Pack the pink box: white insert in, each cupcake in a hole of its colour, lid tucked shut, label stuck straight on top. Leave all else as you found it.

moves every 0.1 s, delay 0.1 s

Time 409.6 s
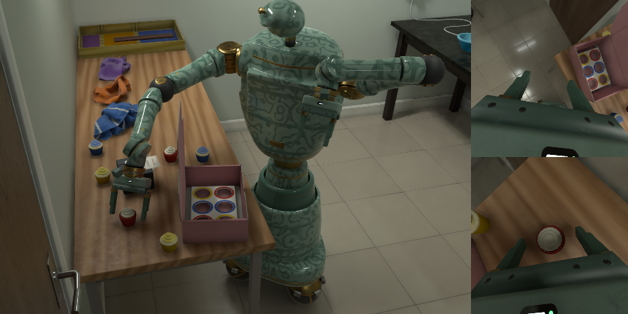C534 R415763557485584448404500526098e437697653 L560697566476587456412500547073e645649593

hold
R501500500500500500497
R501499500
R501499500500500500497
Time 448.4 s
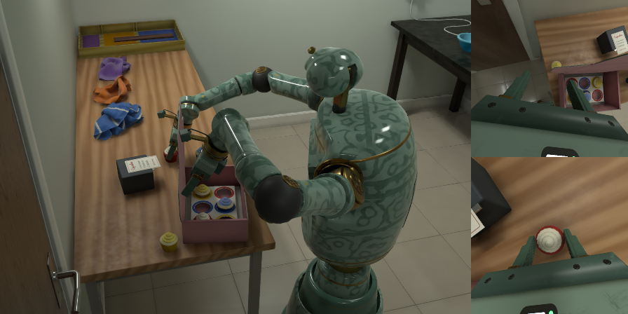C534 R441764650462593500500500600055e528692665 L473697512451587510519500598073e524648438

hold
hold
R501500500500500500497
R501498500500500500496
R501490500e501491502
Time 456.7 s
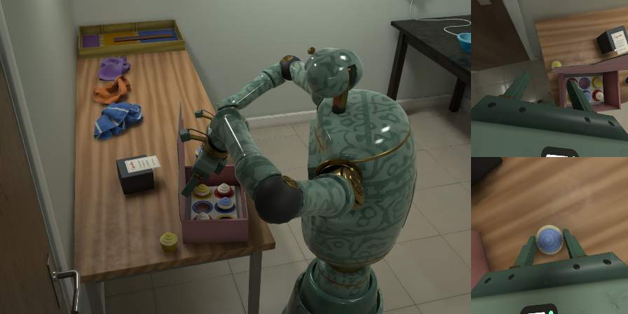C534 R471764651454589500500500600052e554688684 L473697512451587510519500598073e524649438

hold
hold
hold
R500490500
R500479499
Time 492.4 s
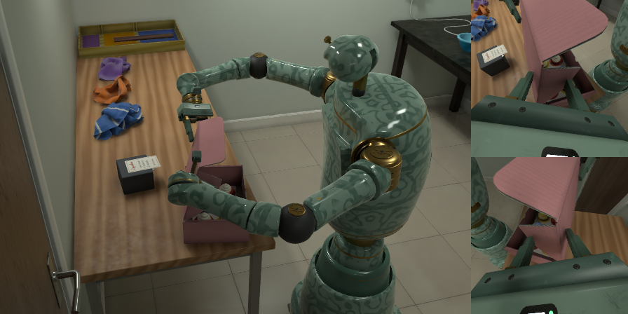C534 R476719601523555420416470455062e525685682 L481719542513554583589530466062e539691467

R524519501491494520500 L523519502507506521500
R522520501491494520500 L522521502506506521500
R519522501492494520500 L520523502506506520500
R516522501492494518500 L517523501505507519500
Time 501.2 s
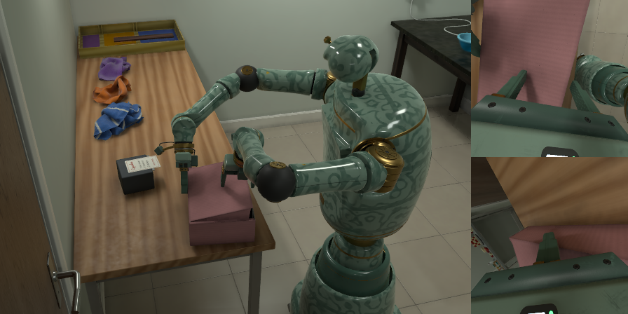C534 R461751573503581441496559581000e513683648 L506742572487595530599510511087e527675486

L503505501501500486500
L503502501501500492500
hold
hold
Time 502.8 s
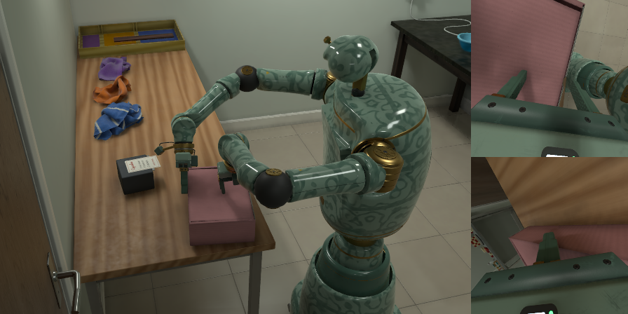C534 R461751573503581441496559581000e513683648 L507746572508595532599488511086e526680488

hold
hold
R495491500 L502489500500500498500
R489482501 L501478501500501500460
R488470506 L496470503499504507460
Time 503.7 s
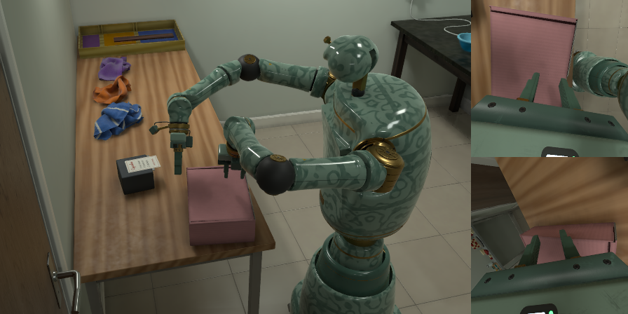C534 R456734582497584446494553584054e514674651 L502734574491595529600510499040e527671489

R502472558520504519500 L483492509496512527500
R502474559521504520500e527459531 L481491510496510527500
R503474558521504519500e527470531 L478488511495507528500
R502476553520504517500e524480528 L473484514493498526500
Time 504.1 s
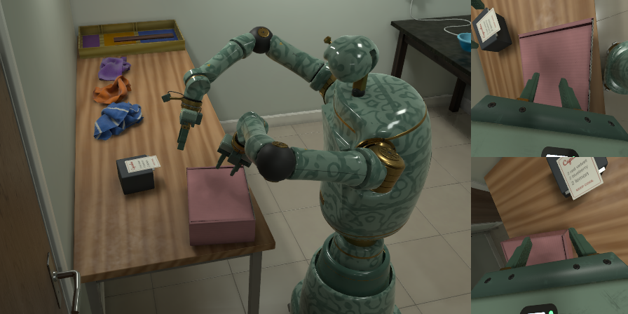C534 R457723605471591471488526596074e524654665 L494730578460587527587546482040e527664493

R501477546517504516500e520487524 L470480516493489524500
R501484534513503512500e514495518 L472480515494481516500
R501489523509502508500e509499513 L475481511496476510500
R500494511e503501506 L483485507499478504500
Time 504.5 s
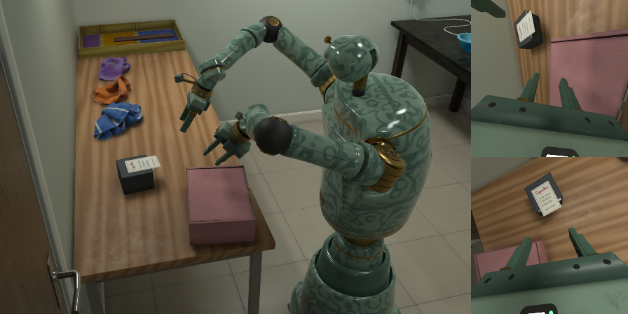C534 R457715622452587493490503599074e532648675 L483723584433574509573567490040e526656509

R500497503502500501500e501500502 L490490505500483502500
L496495502500490500500
hold
hold
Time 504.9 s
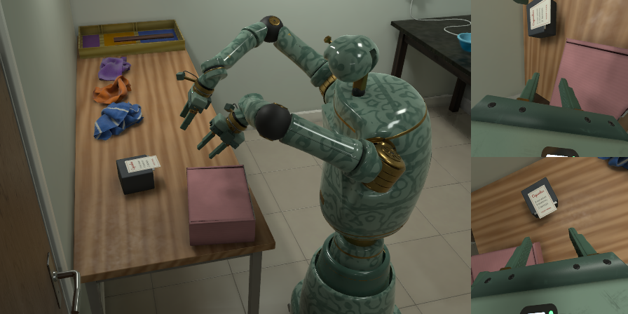C534 R457714624450587495490500600074e533649677 L478720586431573494572569505040e527654522

hold
hold
B500497502
B500493506
B500487511
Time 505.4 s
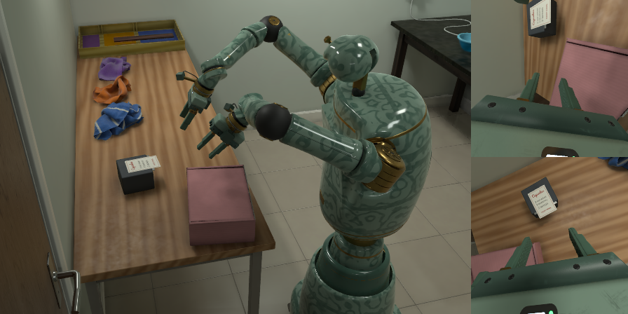C534 R457714624450587495490500599074e533649677 L478720585431573494572569505040e527654522

B499481516
B499476520
B500471524
B500466528
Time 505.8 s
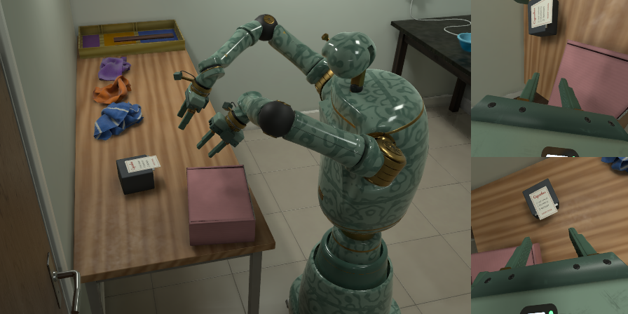C534 R455714624451587493486500599074e528649680 L478720587432573491572569508040e529654525

B500461532
B500457536
B500453540
B500450542
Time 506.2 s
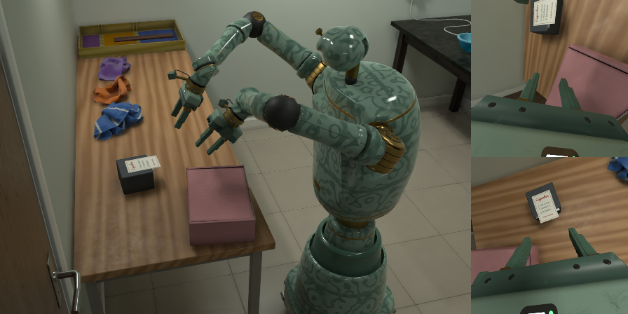C534 R450714625452587488476500597074e518649688 L477720591433573484571569515040e533654533

L500499500 B500446545
B500443547
B501441549
B501440550
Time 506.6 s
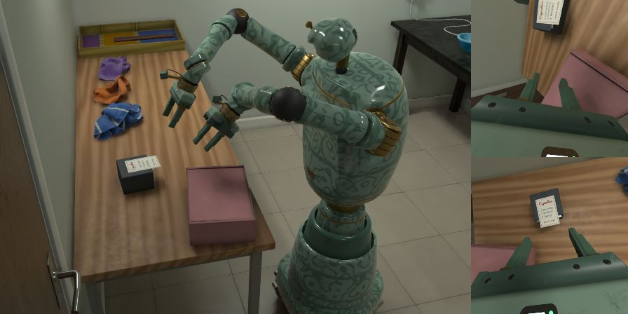C534 R443714626454587482463500593074e503649696 L474719595436573476568569525040e538654545

B501439551
B500439551
B501438552
B501438552
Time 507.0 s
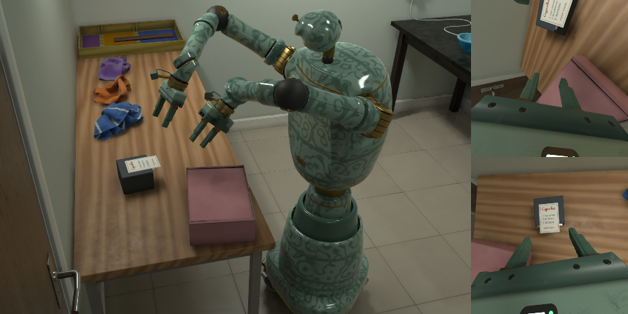C534 R436714625457587475450500587074e485649704 L471719599440573467564569534040e541654559

B501439550
B500441549
B500443547
B500445546
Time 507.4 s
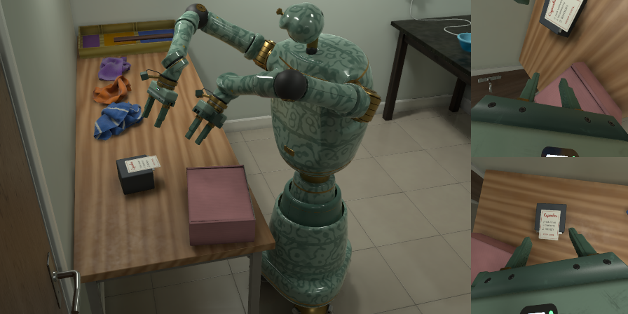C534 R428714624461587469438500578074e466649709 L467720603446573458558569543040e542654574

B501448543
B501451541
B500454538
B499459534
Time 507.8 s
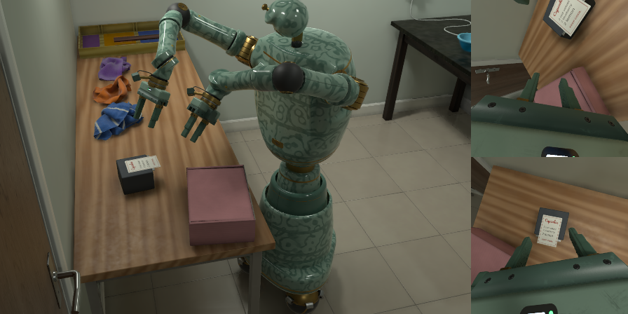C534 R422714622465587465429500570074e448649711 L463720606451573452553569550040e541654587

B499464531
B500469526
L501500499 B500473522
B500478518
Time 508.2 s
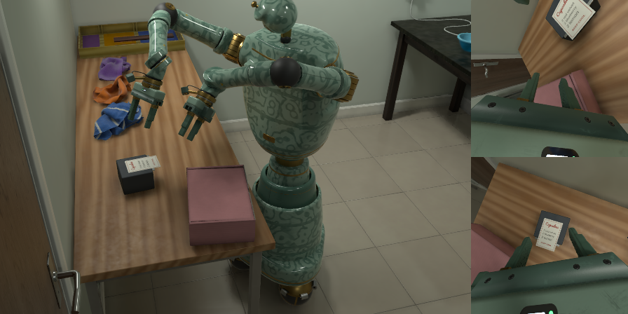C534 R418714620468587462423500564074e436649711 L461719608455573448548569554040e540654596

B500484514
B500490509
B499495504
hold
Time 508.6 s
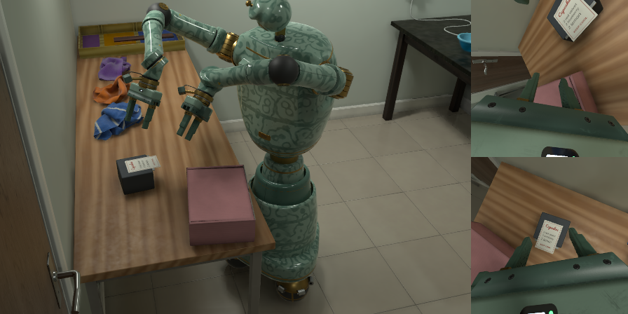C534 R417714619470587461421500561074e430649710 L459720608457573446546569556040e539654600

hold
hold
hold
L496504503500503500500
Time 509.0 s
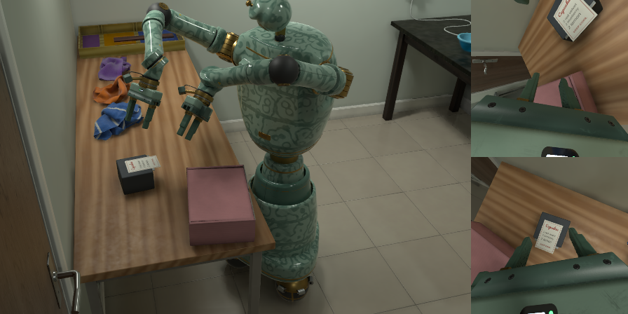C534 R417714619469587461421500561074e430649710 L459720608457573446546569556040e539654600

L491510506500507500500
L484518510500512501500
L478524512499516501500
L473530516499520501500
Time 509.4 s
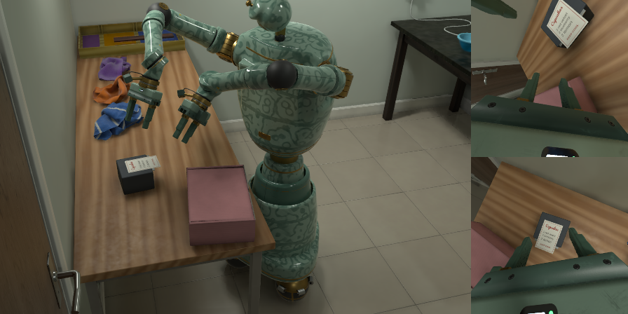C534 R417714619469587461421500561074e430649710 L454725611451572452552569550040e537657599

L470533519499522501500
L472531518500521501500
L477527515500519501500
L484519511500514501500
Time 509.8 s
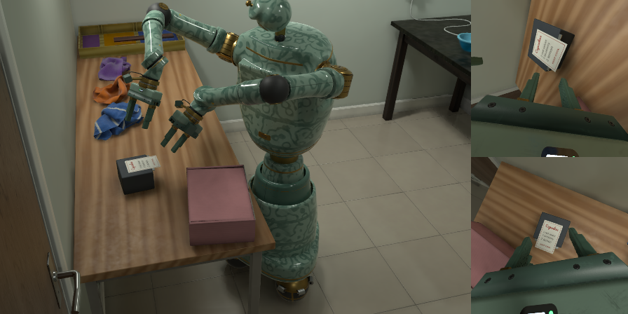C534 R417714619469587461421500561074e430649710 L443738618438572467564570533040e533669599

L489513508500510501500
L494506505
hold
hold
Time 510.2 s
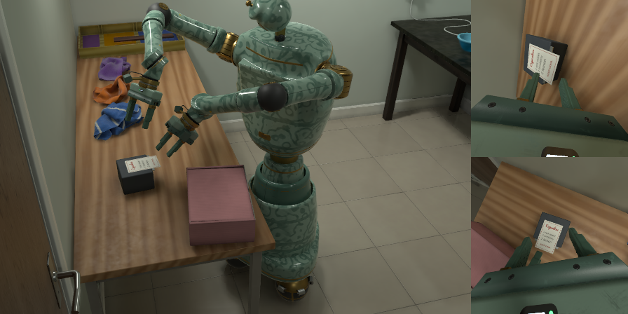C534 R417714619469587461421500561074e430649710 L439743621434571475567570525040e531676599

hold
L495505498
L489511497
L486516497
L486516497499500500500
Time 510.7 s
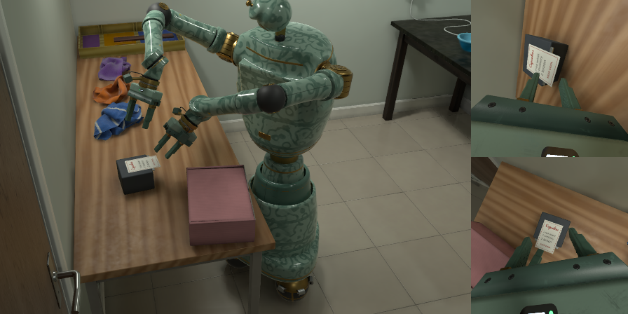C534 R417714619469587461421500561074e430649710 L436745620434571475566570525040e530678600

L485515497
L486511496
L489501497
L493489497
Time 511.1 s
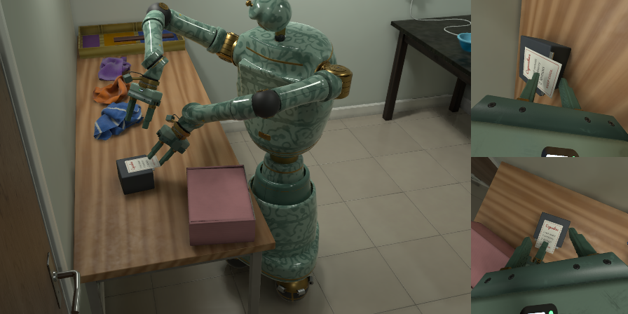C534 R417714619469587461421500561074e430649710 L430752618435571474567570525040e527684604

L497483499
L499482500500500500460
L500487501
L501491501
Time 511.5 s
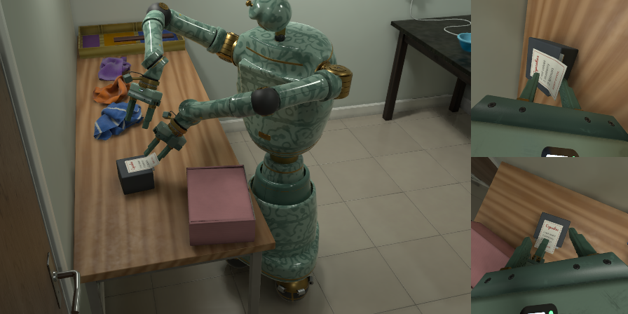C534 R417714619469587461421500561074e430649710 L428746618434571474567570525028e526682605

L500491500
L498493500
L500495500
hold
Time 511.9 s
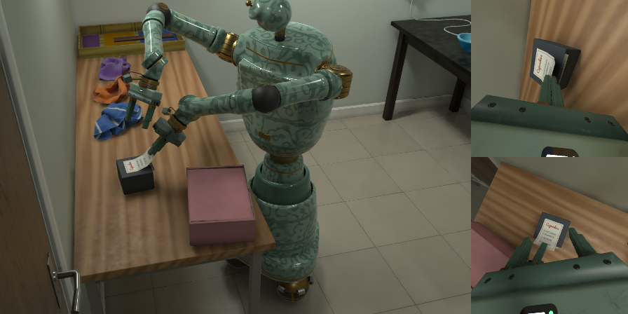C534 R417714619469587461421500561074e430649710 L428743618435571474567570525000e527680604

hold
hold
R497494503500501500500e498502504 L501491501
R493487507e496504510 L502480501
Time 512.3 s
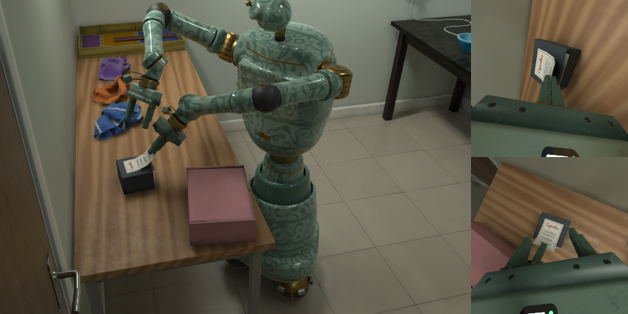C534 R417714619469587461421500561074e430649710 L428742618435571474567570525000e527679604

R487479512500502500500e497500516 L504469502
R483473516500503500500 L506465501
R481470517500504500500 L509464497500502501500
R482471516500504500500 L514468490500504501500
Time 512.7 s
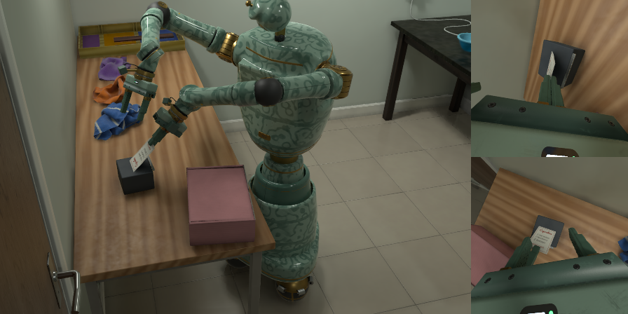C534 R412706623469587461422500563074e429649716 L429732618434571474567570525000e529672603

R486478512500503500500 L523479478500507501500
R491484508500502501500 L531491467500510501500
R496492504 L538497460500510501500
L542496457500508501500
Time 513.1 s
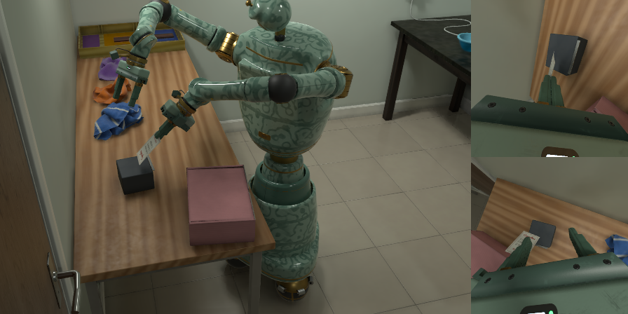C534 R406697629467587462425500566074e430646721 L438722610431570480567572518000e540666593

L543492459500505500500
L544490460500503500500
L546490461500502500500
L547493462500502500500e555497484
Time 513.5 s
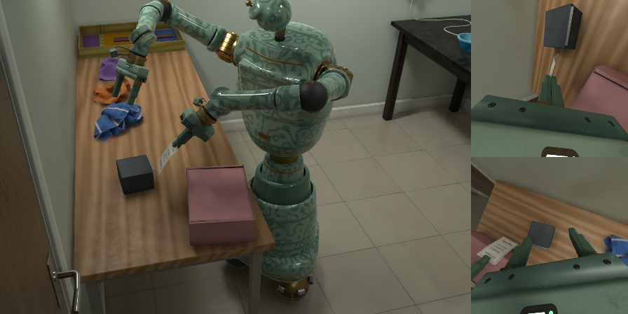C534 R405696629466586463425500567074e430646721 L456719593429569486568573512000e562665579

L549496464500502501500e557499487
R500499501 L551500468500503501500
L549506474500503500500
L543506479500503500500
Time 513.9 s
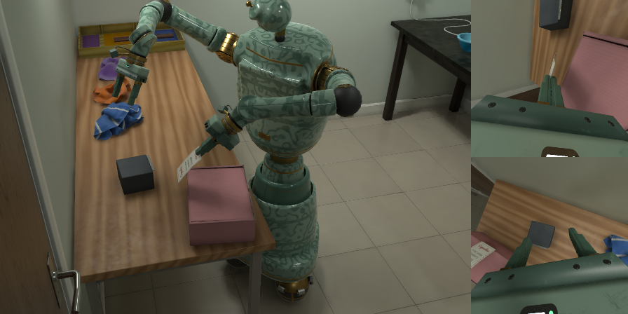C534 R405697629467587463425500567074e430647721 L476718579427568489567574510000e586666574

L533507486500503500500
L523506491
L512504495500501500500
hold
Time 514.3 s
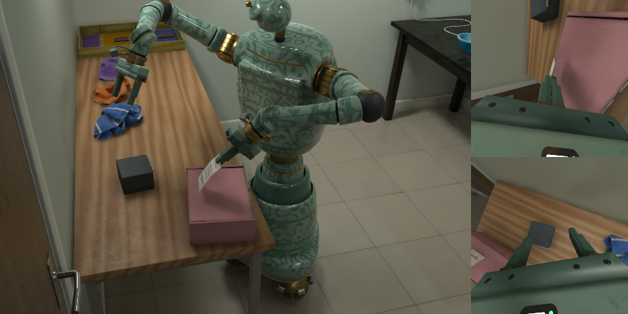C534 R405696629466586463425500567074e430646721 L490720572426567491567574507000e601669574

hold
hold
L501507501
L501516501
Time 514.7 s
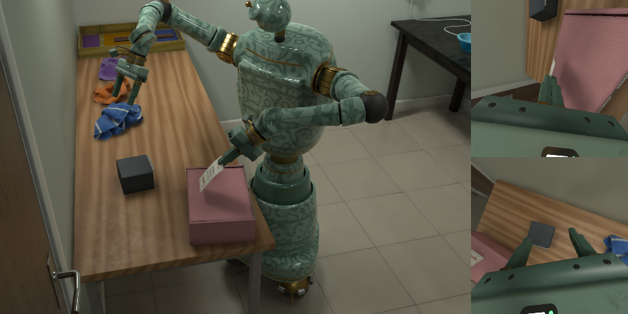C534 R405696629466586463425500567074e430646721 L491720572426567492567574507000e603670574

L502522501
L503523501500499500500e498507499
L507521501e503508499
L510517501e504507500
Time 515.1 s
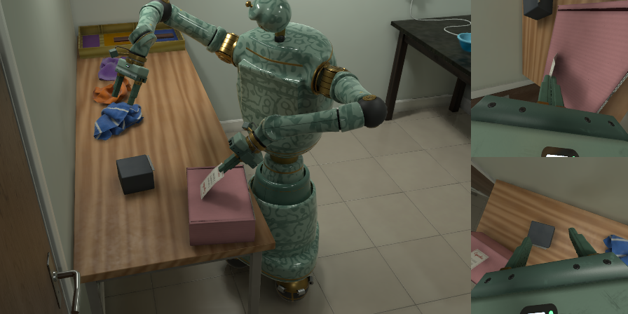C534 R405696629466587463425500567074e430646721 L492728572427567491567574508000e602673573

L511518501500500499500e507509500
L510513501e508507501
L511516503
L510516502
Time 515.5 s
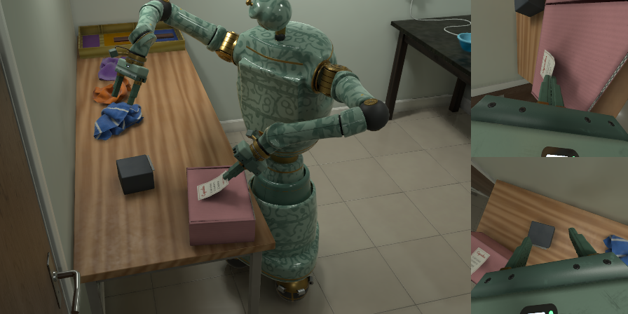C534 R405696629466586463425500567074e430645721 L495735572427567491567574508000e605676573

L508515500
L506514501500500500518
L504508501
hold
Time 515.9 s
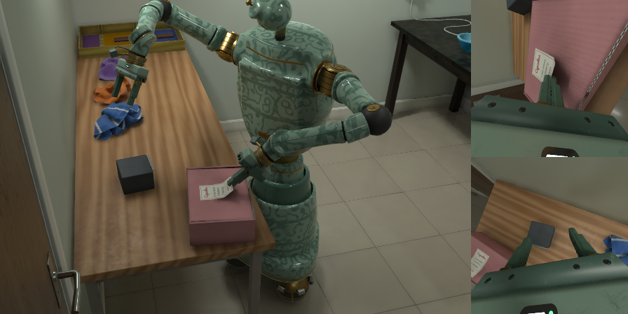C534 R405696629466587463425500567074e430646721 L498741573427567491567574508000e607681573

hold
hold
hold
L502499501
